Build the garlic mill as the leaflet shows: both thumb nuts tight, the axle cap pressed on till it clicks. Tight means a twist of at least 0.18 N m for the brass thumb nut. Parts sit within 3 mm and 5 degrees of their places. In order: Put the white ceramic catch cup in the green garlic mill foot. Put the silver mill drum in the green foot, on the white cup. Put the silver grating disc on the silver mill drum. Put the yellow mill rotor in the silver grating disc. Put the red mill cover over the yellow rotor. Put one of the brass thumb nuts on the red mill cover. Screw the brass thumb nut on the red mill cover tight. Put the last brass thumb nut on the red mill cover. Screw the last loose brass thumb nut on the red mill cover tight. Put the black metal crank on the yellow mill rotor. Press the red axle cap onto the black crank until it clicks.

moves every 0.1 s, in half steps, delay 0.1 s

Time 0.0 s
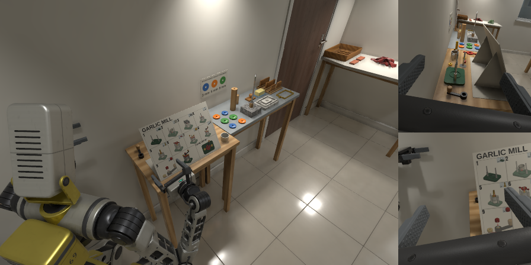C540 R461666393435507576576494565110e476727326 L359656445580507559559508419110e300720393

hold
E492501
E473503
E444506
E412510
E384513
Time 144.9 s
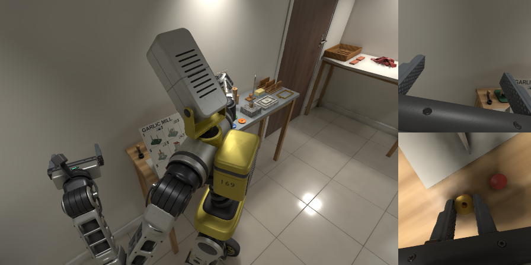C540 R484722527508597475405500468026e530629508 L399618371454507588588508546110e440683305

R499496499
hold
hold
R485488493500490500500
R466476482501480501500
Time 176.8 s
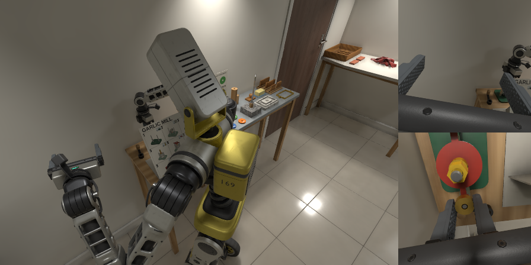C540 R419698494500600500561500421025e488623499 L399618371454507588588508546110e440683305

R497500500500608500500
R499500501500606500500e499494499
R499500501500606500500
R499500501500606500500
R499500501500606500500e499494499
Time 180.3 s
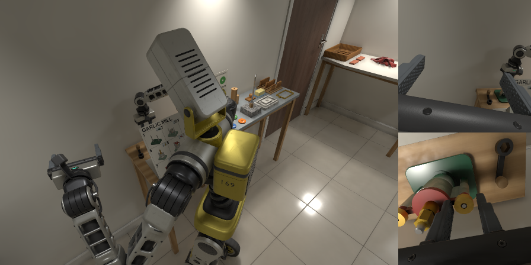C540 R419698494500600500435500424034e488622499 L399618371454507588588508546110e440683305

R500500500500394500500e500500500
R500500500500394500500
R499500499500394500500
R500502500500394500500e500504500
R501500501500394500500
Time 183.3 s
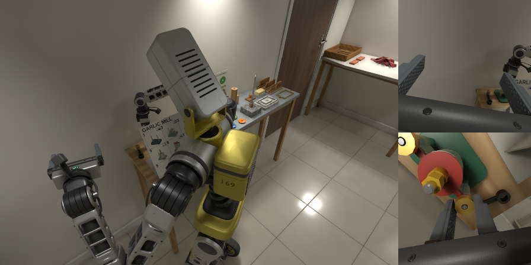C540 R419698494500600500510500401026e488623499 L399618371454507588588508546110e440682305

R497500500500610500500
R497500500501610501500e499492499
R499500501501610501500
R499500501500610500500
R499500501500608500500e497490497
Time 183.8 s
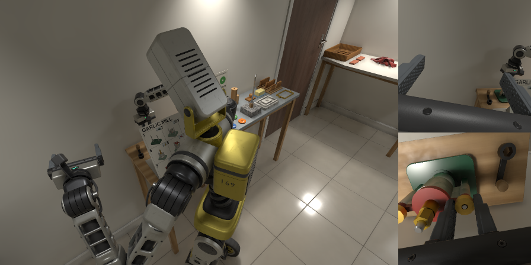C540 R419698494500600500414500449026e488622498 L399618371454507588588508546110e440683305

R499500501500608500500
R499500501501610501500
R499500501501604501500
R497500500500564500500
R497500500499522501500
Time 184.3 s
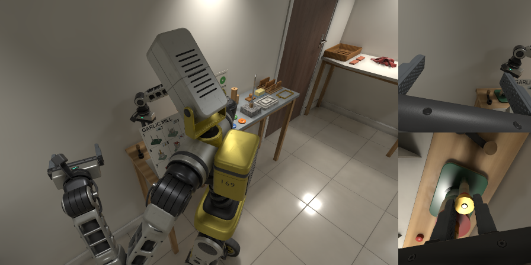C540 R419698494500600500407500537025e487621498 L399618371454507588588508546110e440683305

hold
R496500499500500500494
R496500499500500500500
hold
R496500499500504500500
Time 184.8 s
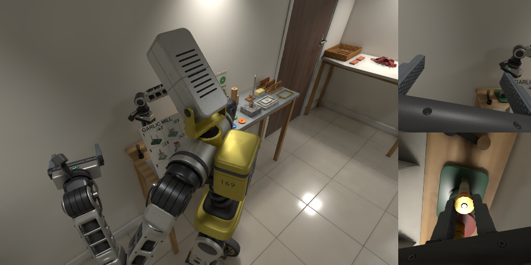C540 R419698494500600500411500546024e487621498 L399618371454507588588508546110e440683305

R496500499500526500500e500490497
R496500499499548501500
R496500499500538503500
hold
R497500500
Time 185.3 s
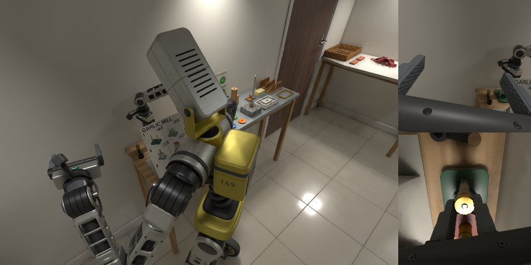C540 R419698494500600500424500565025e487620498 L399618371454507588588508546110e440683305

hold
R497500500500506500500
R497500500500528500500
R497500500500548500500
R499500501500538500504
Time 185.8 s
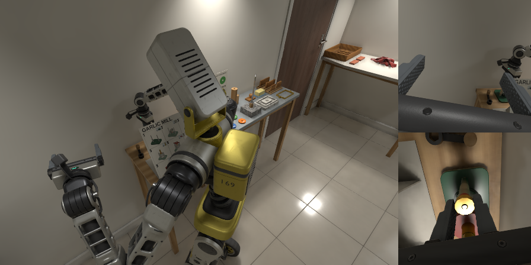C540 R419698494500600500433500575026e487620498 L399618371454507588588508546110e440683305

hold
hold
hold
hold
R499500501501502501514
R499500501501502501509
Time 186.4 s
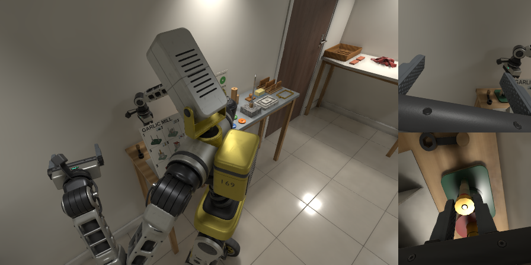C540 R419698494500600500443500582039e487620498 L399618371454507588588508546110e440683305

hold
hold
R500500500500474500500
R500498500500430500500e500498500
R501496499499400499500
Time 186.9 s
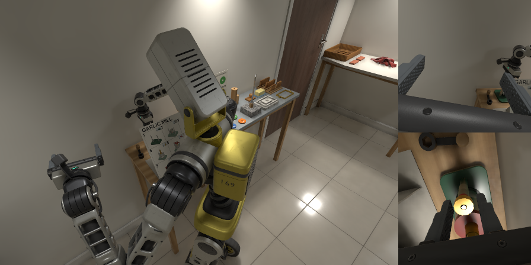C540 R419698494500600500431499573035e487620498 L399618371454507588588508546110e440683305

R500494497500392500500
R500490500500416500500
R501480501500458500500
R500468503e503478500
R500458500e503476500
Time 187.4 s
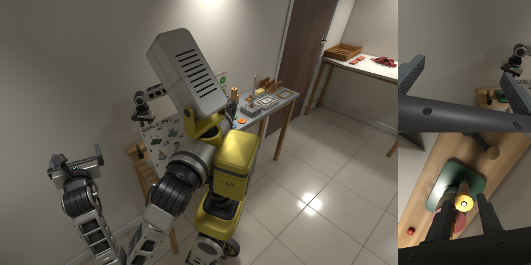C540 R419695494499600500401499512035e488618499 L399618371454507588588508546110e440683305

R501458499e504484501
R500466500e503486500
R500478500
hold
hold
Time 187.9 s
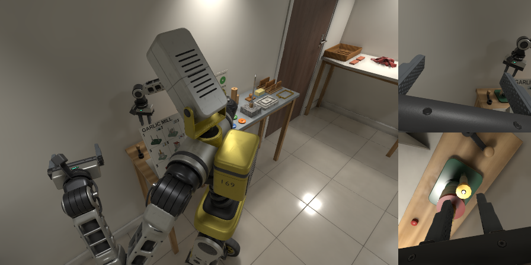C540 R419686494499600500401499512035e489615499 L399618371454507588588508546110e440683305

hold
R490500481497500500503
R480504459494498500510
R472520439490498501500
R467540429487498501503
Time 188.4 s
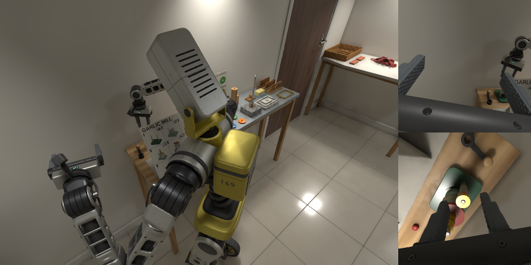C540 R415688486499600496401500512045e485617497 L399618371454507588588508546110e440683305

R467562431486498500500
R470578440484498501500e462544475
R477586453486496503500e469548477
R487584466489496503500e479552481
R492570477490498501500e488544484
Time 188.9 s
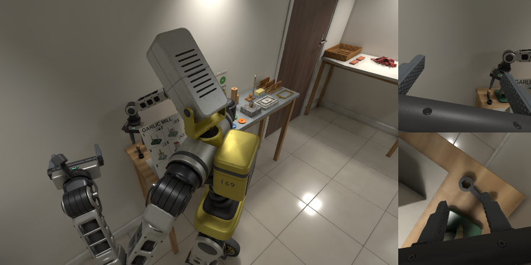C540 R408706472499599484400501509048e477626491 L399618371454507588588508546110e440683305

R495548489493498501500
R499524496496500501500
R500508500499500501500
hold
hold
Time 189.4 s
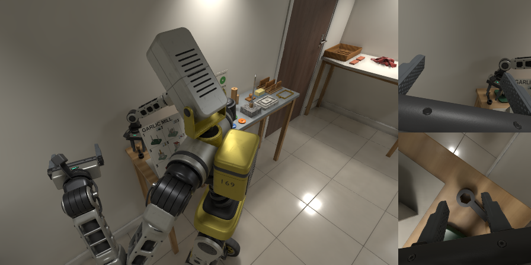C540 R408715470498598479400500508048e475634489 L399618371454507588588508546110e440683305

R500514500
R500528500
R500538497500498500500
R500540497
R500538500
